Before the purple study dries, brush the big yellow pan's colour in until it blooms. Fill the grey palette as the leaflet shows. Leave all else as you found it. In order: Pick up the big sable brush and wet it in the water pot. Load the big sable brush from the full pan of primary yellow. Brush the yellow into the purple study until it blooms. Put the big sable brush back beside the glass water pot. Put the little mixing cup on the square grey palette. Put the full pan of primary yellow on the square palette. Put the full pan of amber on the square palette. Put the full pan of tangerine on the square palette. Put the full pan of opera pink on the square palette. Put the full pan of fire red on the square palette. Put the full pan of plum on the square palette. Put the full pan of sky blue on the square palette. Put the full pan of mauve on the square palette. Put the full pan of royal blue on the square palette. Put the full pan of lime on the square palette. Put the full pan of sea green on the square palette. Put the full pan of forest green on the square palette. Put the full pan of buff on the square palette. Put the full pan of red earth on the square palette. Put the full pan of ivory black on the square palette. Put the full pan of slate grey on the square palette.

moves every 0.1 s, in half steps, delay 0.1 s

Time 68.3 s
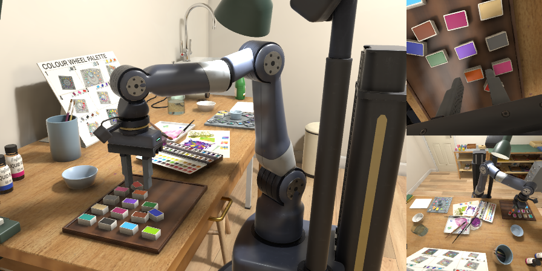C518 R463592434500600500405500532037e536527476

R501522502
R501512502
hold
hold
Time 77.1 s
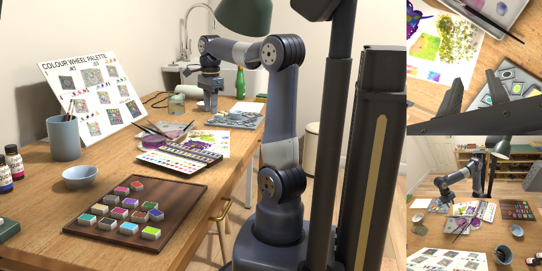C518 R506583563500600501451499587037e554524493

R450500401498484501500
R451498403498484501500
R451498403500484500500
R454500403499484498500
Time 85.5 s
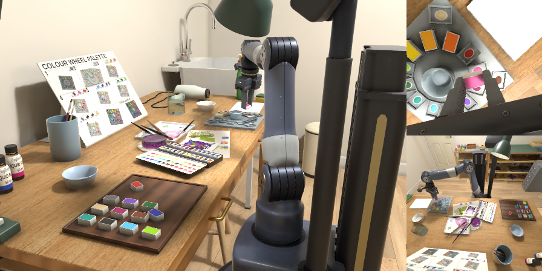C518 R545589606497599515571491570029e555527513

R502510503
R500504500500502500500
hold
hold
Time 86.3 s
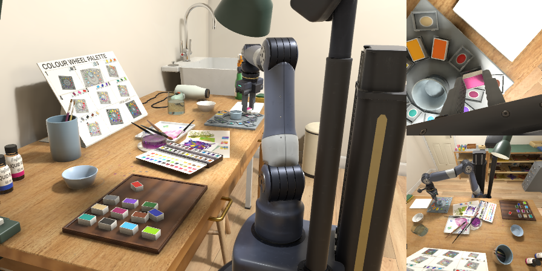C518 R546592607498599516576491564029e555527514

hold
hold
hold
R500506500
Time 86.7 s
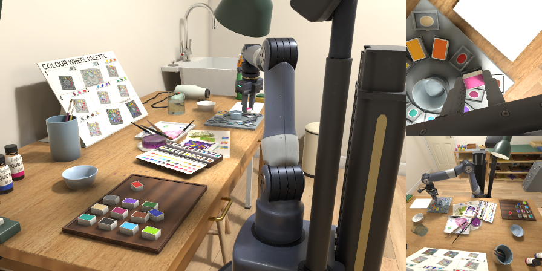C518 R546592607498599516576491564029e555527513

R500512500
R499512498499500498500
R500508497
R501506494
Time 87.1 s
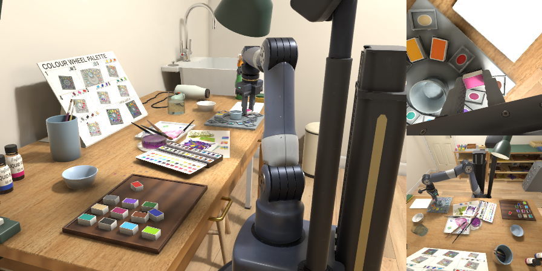C518 R546594607498599516576491564029e555527514

R500504493497500500500
R499502496490500500500
R500502500482500498500
R501506502480500497500
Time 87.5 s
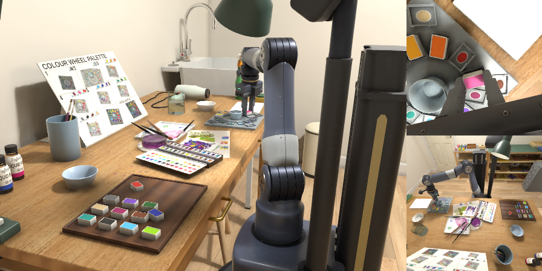C518 R546595606499599513576493564029e555528515

R498506501484500499500
R500504500
R500500500497500500500
hold
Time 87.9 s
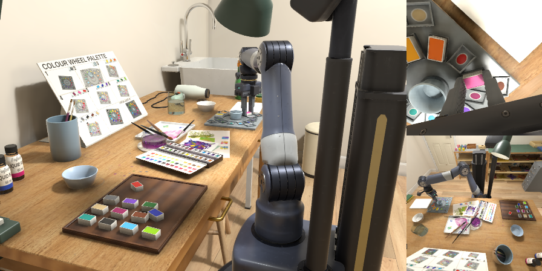C518 R546596606500600502576499565029e554530521

hold
R500500500500500500510
R500500500500500500508
hold
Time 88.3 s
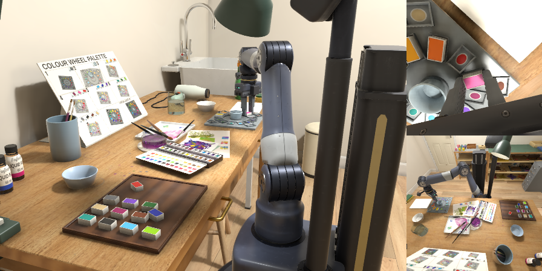C518 R546596606501600501576499565034e554530522

hold
R499496498
R498476497500494500500
R493454490500488500500
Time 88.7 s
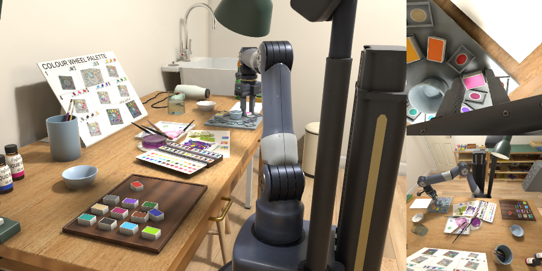C518 R546596606501600501576499565037e554530522

R474448467500480500500
R454452442500472500500
R443464426500472500500
R438478419500476500500
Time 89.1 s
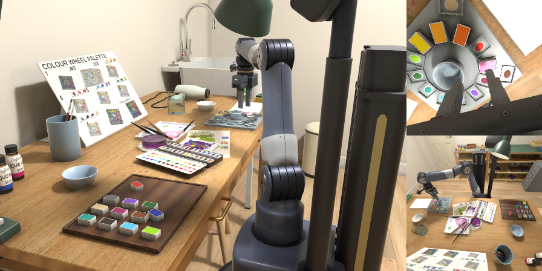C518 R541586599501600501566499575037e553528515

R433488415500480500500
R432494414498482501500
R434498414498480501500
R433500412498478501500
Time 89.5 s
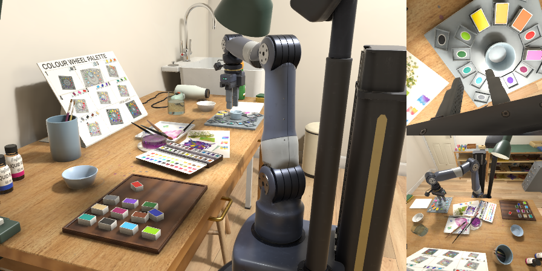C518 R526583581501600501553499585037e553525500

R432500414498478501500
R433500415498478501500
R433500412500478500500
R434500414500478500500
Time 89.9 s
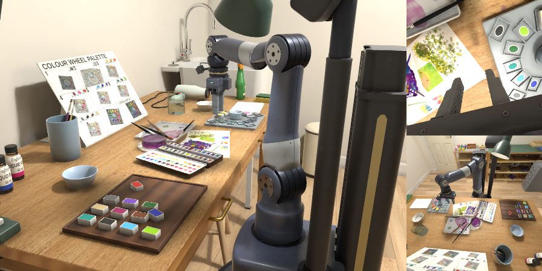C518 R512583562500600501538499593037e557524490

R436498413498476501500
R439498411498476501500
R441500409498478501500
R443500408498478501500
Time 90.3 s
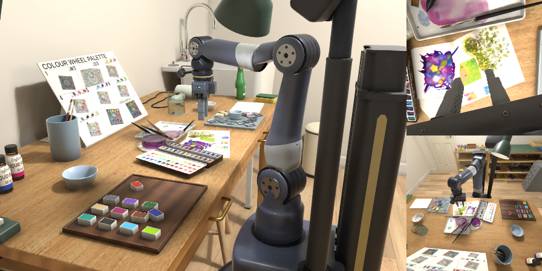C518 R498583543500600502521498598037e561524485

R446500406497476500500
R448500405497476500500
R450500405498478501500
R454500403498478501500
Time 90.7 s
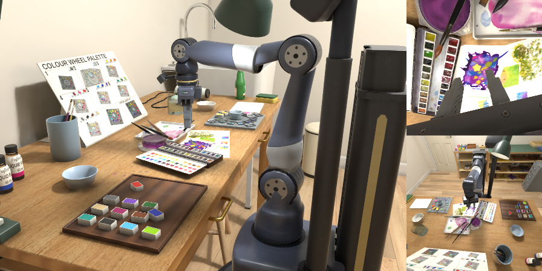C518 R487583522501600501504499600037e563524486

R455500402498478501500
R457500401498476501500
R458500400498476501500
R462500397497478500500
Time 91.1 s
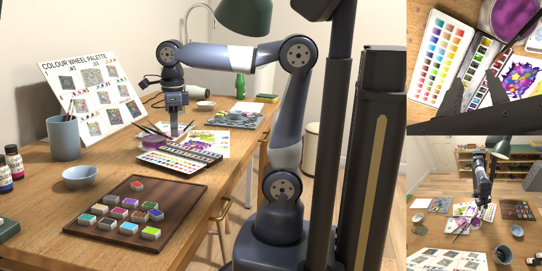C518 R477583500500600501486499599037e561524488

R465500398497478500500
R466500397498478501500
R465502395498480501500
R463504396497482500500
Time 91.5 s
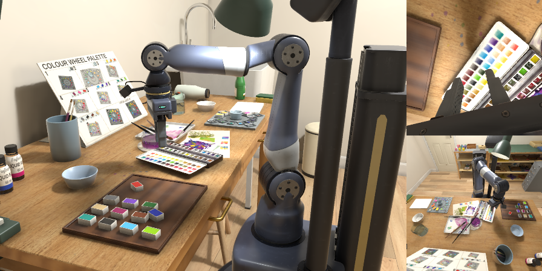C518 R470583478500600501470499595037e554524488

R465508398497482500500
R466514399498480501500
R469522411498476501500
R476530428498476501500
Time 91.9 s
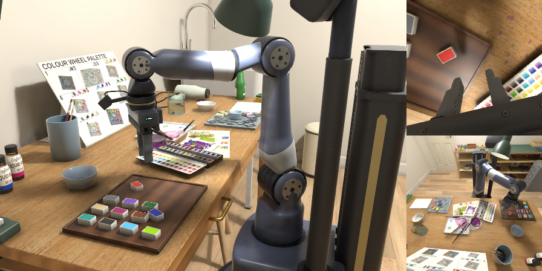C518 R463585455500600501456499590037e543525483

R484530457497480500500
R492524481497484500500
R498514497
hold
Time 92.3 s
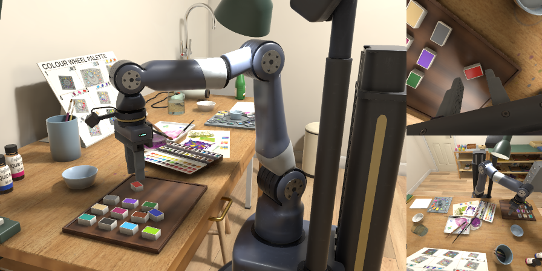C518 R460591445501600500443500582037e536527479

R501498502
hold
hold
hold
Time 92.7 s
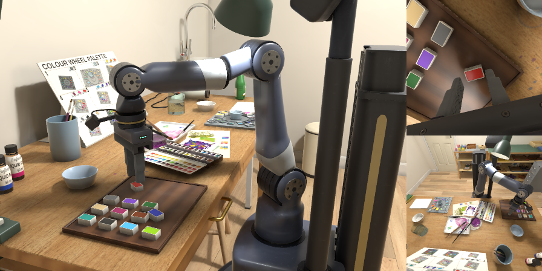C518 R460591445500600500442500582037e536527479

hold
hold
hold
R501512502
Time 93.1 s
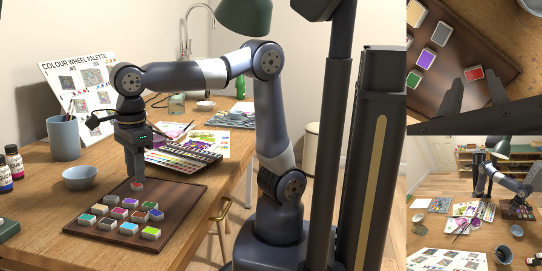C518 R460591445500600500442500582037e536527479

R503524500
R503528500
R501522502
R501512502
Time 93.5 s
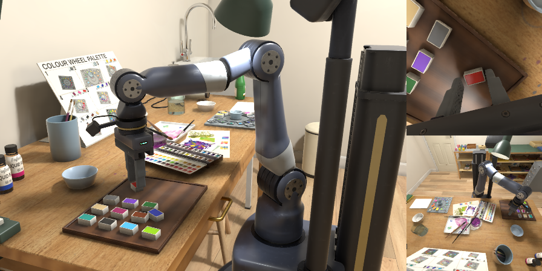C518 R460595445500600500442500582037e536527479

hold
hold
hold
R501498502500500500483
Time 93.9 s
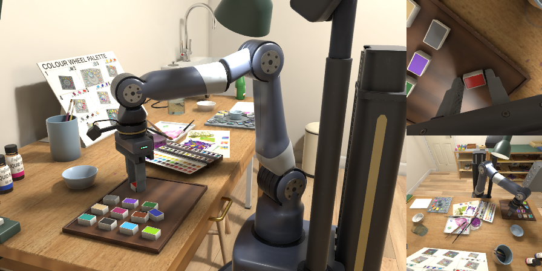C518 R460597445500600500442500582037e536527479

hold
hold
hold
R501486504501502502500
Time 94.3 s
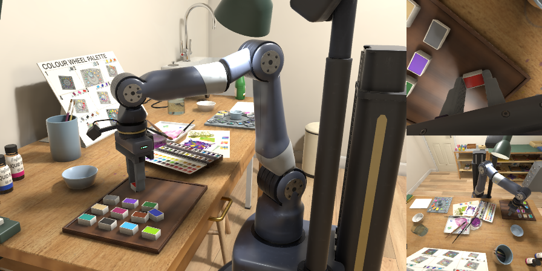C518 R460597445500600500442500582029e536527479

R502462506501506502500
R508444526501512502500
R518444561501518502500
R527454586501518502500
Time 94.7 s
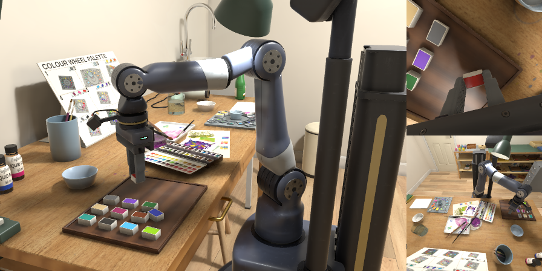C518 R460590447499600501446499584029e538526480

R532470597502516503500
R533484602502514503500
R534492603501512502500
R533496602503512500500
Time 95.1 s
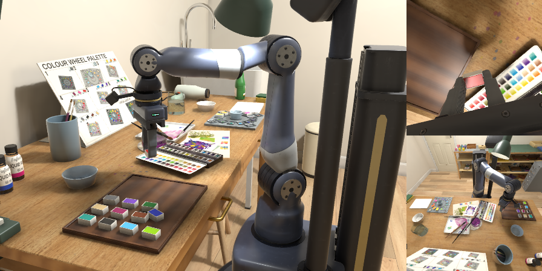C518 R466583467497600501457498590029e550524487

R532498605503514500500
R534500603501514502500
R537500604502514503500
R538500603504514502500
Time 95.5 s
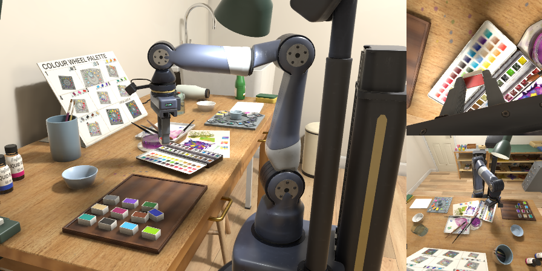C518 R473583490496600502466497594029e560524489

R538500603504514502500
R540500602503514500500
R542500600503516500500
R543500599502516503500
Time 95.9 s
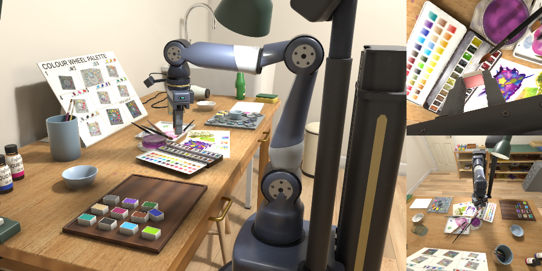C518 R481583512495600504476495597029e566524486

R546500600502514503500
R548500599503514500500
R549500597503514500500
R550500595503514500500
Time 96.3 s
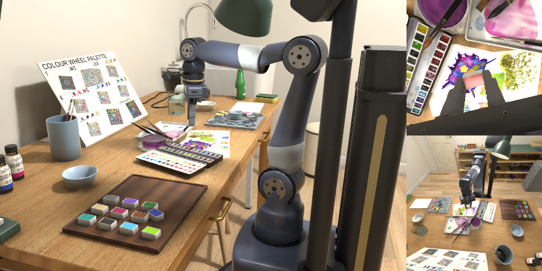C518 R491583533494600505488494599029e565524483

R551500596504514502500
R552502595504514502500
R556502593501514502500
R557500594501514502500
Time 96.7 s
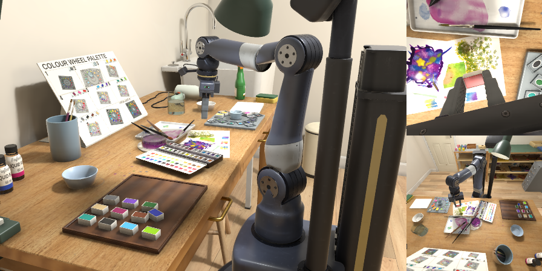C518 R502583554492599507498493600029e561524485

R558500596503516500500
R559500593503514500500
R557500592503514500500
R559502593504514502500
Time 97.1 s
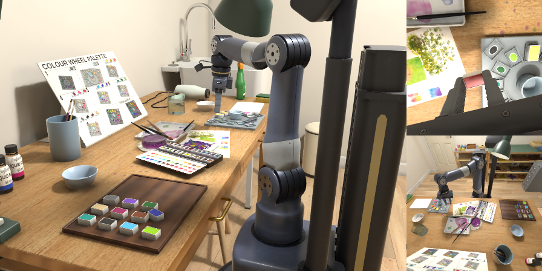C518 R515583574492599508509492599029e555524492

R557504594503512500500
R557506592501512502500
R559510593501512502500
R554518587504514502500
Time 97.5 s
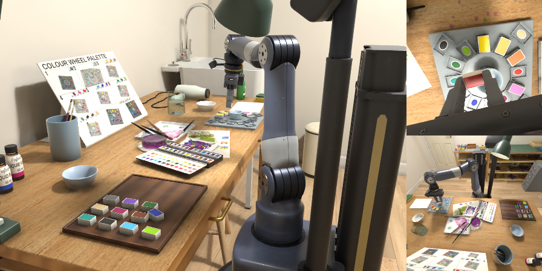C518 R527583594492599510519492598029e553525506

R547526577504516502500
R535530556503514500500
R521534534501514502500
R509526516501510502500
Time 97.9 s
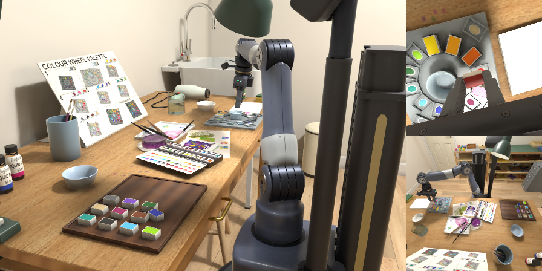C518 R538588610491599512529491595029e553529519

R502512503
R500502500
hold
hold
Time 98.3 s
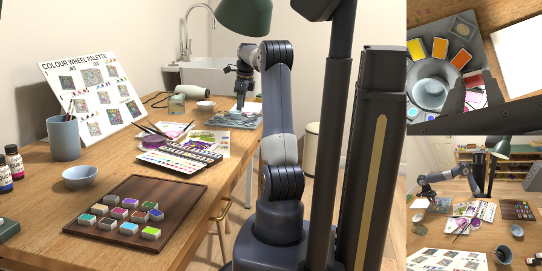C518 R539592612491599513534491594029e553529520

hold
hold
R499500498
R498500497
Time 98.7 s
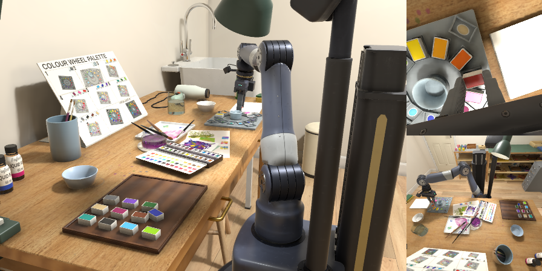C518 R539592612491599513534491594029e553530520

hold
hold
hold
R500506500
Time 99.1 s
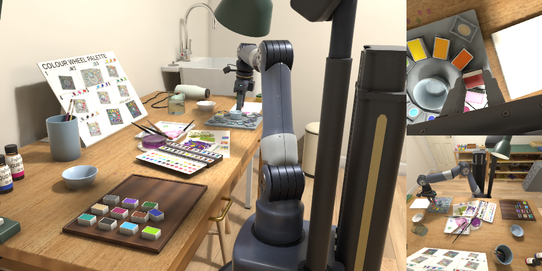C518 R538592612491599513534491594029e553529520

R501512502502502499500
R501512502
R502510499
R501506494
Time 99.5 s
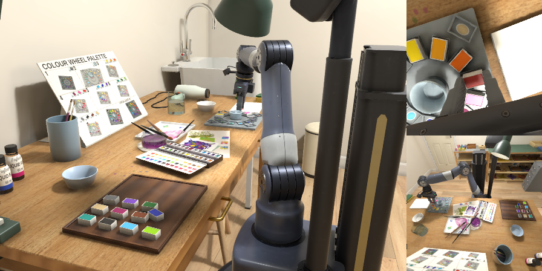C518 R539594612492599514534490593029e553529520

R503502493497500500500
R502502496491500494500
R502504499485500489500
R498506501485500489500
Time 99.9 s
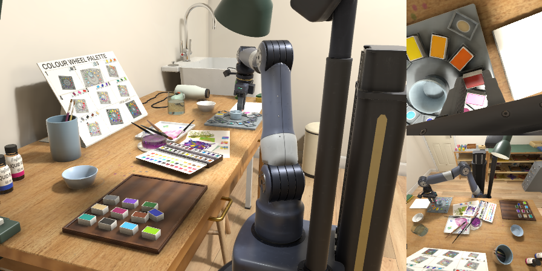C518 R539595611493599511534492594029e553530521

R498506501487500492500
R498504501494500495500
hold
R499500498500500500500
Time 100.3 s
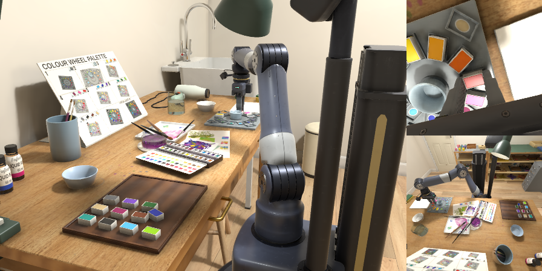C518 R539596611500600502534498594029e551532527

hold
R500500500500500500510
R500500500500500500506
hold
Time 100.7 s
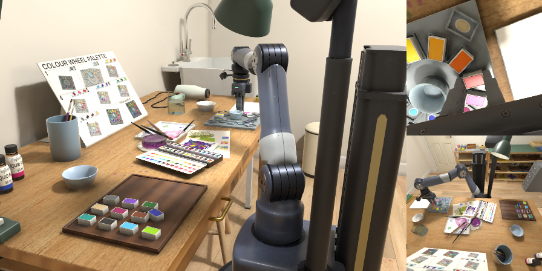C518 R539596611501600502534498594032e551532527

hold
R500494497
R498472494
R491450487
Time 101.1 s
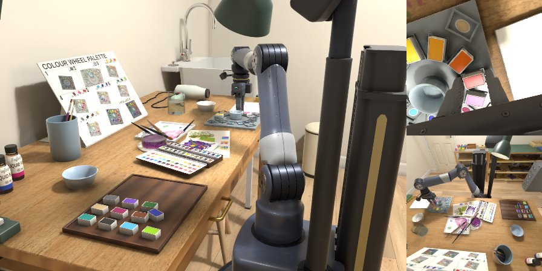C518 R539596611500600502534498594035e551532527

R473446458
R455452429
R444468414500502500500
R442482411
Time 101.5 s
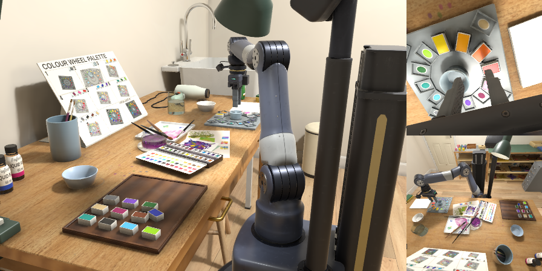C518 R533585602500600502534498594035e550529519

R441490407
R441496407
R441498407
R439500406
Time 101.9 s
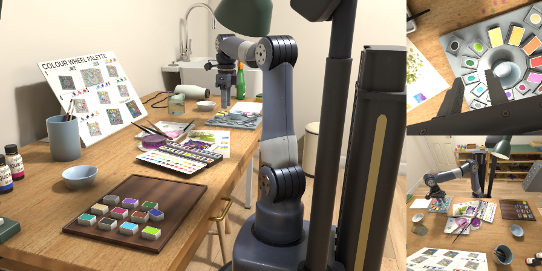C518 R521583583500600502535498594035e551525503

R439500406498502501500
R441500407
R441500407
R441500409
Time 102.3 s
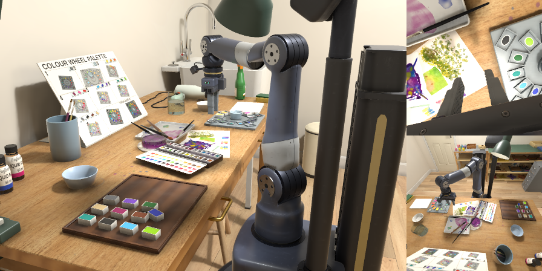C518 R508583562500600502536498593035e555524491

R441500407497502500500
R445500404
R448500405
R449498404
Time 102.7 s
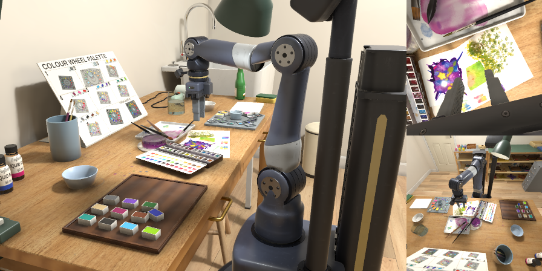C518 R495583541501600502536498593035e560524486

R451500400
R454500400
R456500399498502501500
R458500400
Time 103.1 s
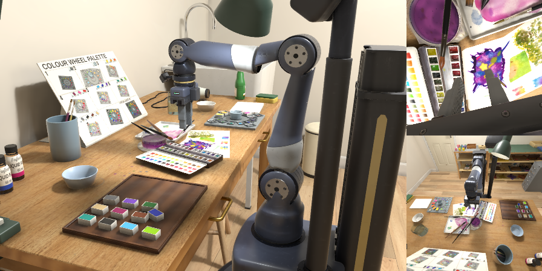C518 R485583519500600501536499593035e563524486

R459500397
R462500397
R466500397
R469500394
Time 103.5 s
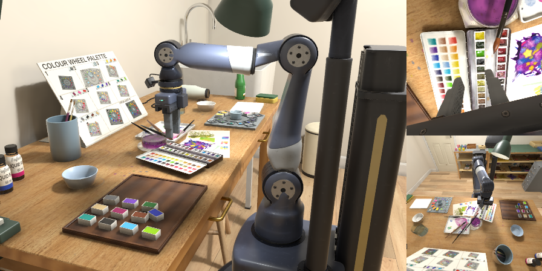C518 R477583497500600501537499593035e561524488

R471498393500502500500
R471500393
R471500393
R473500392
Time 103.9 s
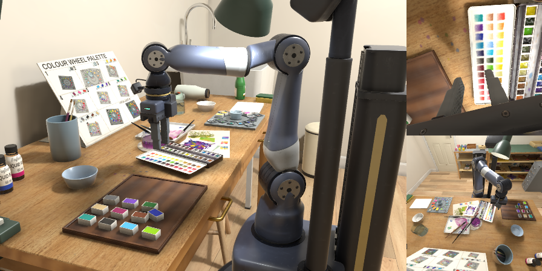C518 R471583474500600502538498592035e554524488

R473500392
R473500392498502501500
R473502392
R473502392
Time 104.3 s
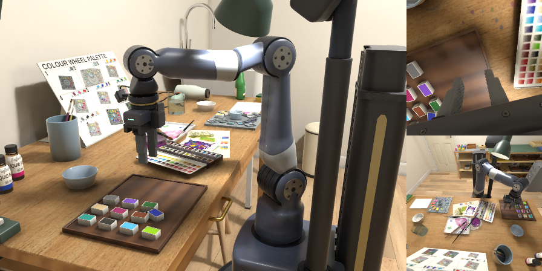C518 R465583450500600502539498592035e543525482

R473506392
R472510395
R476518404497502500500
R480526419
